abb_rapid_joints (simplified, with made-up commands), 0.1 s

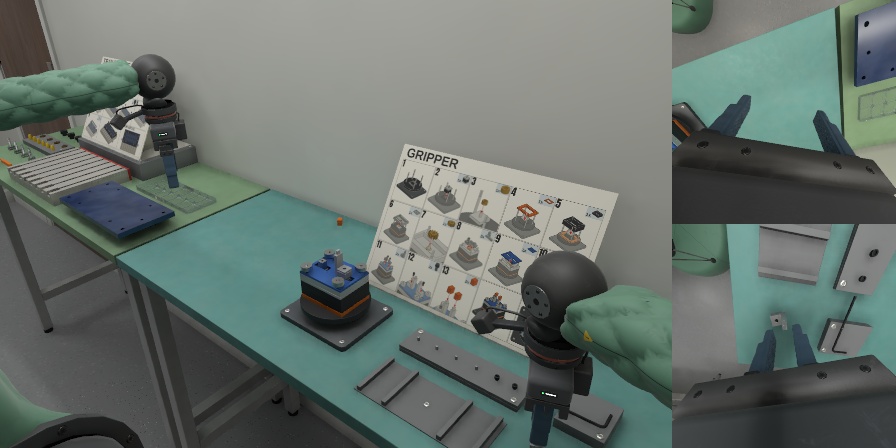R joints 71 75 -76 132 -97 90 -40, 550 -361 928, 0 0 -100, 99 12 0, 25. L joints 103 63 -98 98 96 -92 -11, 784 458 1064, 0 0 -100, 71 71 0, 88. Torso joints 643. Camera 6 -388 1487, 77 44 -46, 47 -88 -5
T_ROB_R: MoveAbsJ [71.2,75.3,-76.2,132.3,-96.6,89.7,-40.3], v10, fine, tool0;
T_ROB_R: g_MoveTo 24.9;
T_ROB_L: MoveAbsJ [103.1,63.1,-98.2,97.5,96.1,-92.3,-10.7], v10, fine, tool0;
T_ROB_L: g_MoveTo 88.1;
Set_torso [643.1];

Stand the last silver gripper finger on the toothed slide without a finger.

T_ROB_R: MoveAbsJ [69.4,75.0,-77.1,131.9,-98.7,88.2,-40.3], v150, fine, tool0;
